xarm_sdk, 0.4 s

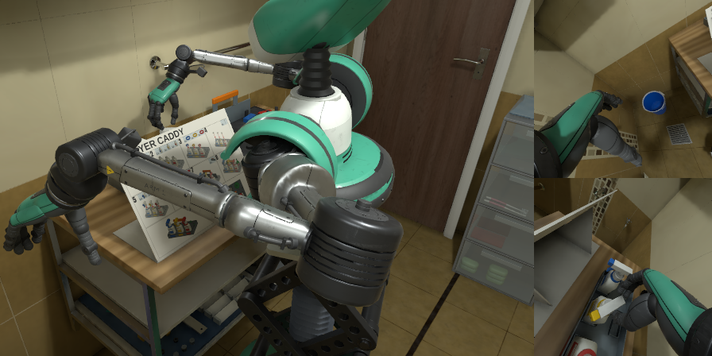R 564 -285 202, -1 -1 -100, 39 92 -1, 33, tips 15 23 124, 24 71 125, 6 71 125, -10 40 66, -22 39 59. L 301 437 336, -1 0 -100, -100 0 1, 96, tips 15 12 123, 21 -106 124, 4 -106 125, -12 -107 122, -28 -104 102. Base. Camera -162 834 797, 27 -81 -52, -94 -34 4
right.set_servo_cartesian([564.3, -285.1, 202.5, -179.2, -0.4, 156.8])
right.set_gripper_position(292)
right.move_thumb(15.2, 22.7, 124.3)
right.move_index(24.0, 70.7, 125.1)
right.move_middle(6.3, 70.6, 125.1)
right.move_ring(-10.1, 40.3, 66.3)
right.move_little(-21.6, 39.5, 59.2)
left.set_servo_cartesian([300.7, 437.3, 335.7, 179.7, 0.1, -90.2])
left.set_gripper_position(850)
left.move_thumb(15.1, 12.0, 123.1)
left.move_index(21.1, -105.7, 124.2)
left.move_middle(4.0, -106.2, 125.3)
left.move_ring(-12.5, -106.9, 121.5)
left.move_little(-28.1, -104.4, 102.2)
base.move(0.0, 0.0, 0.0)

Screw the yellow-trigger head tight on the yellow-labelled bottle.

right.set_servo_cartesian([564.1, -284.0, 202.5, -180.2, -1.0, 196.8])
right.set_gripper_position(293)
right.move_thumb(14.7, 22.3, 124.1)
right.move_middle(6.3, 70.7, 125.0)
right.move_ring(-10.2, 40.5, 66.3)
right.move_little(-20.8, 39.6, 59.3)
left.set_servo_cartesian([301.1, 437.6, 335.2, 179.6, 0.1, -90.2])
base.move(-0.1, 0.0, 0.0)
